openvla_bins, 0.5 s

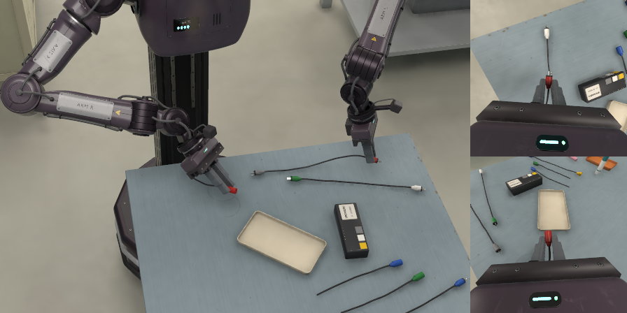R -21 74 1940, 62 76 21, -46 57 -68, 13. L 350 -2 2022, 26 79 56, -27 62 -74, 13. Camera 1591, 3 -66 -75

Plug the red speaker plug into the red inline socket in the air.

140 128 98 94 82 86 0 94 124 99 125 171 182 0
